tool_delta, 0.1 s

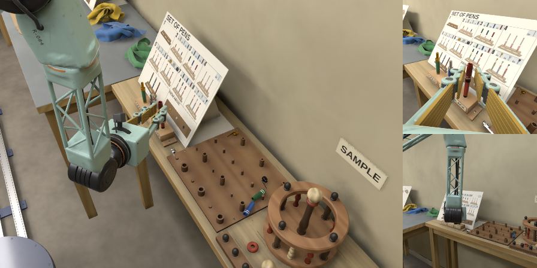R -140 745 840, 34 26 90, 94 0 -35, 24. Camera 869, 0 71 71, 100 0 0

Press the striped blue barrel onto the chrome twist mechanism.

R504524473498487501497
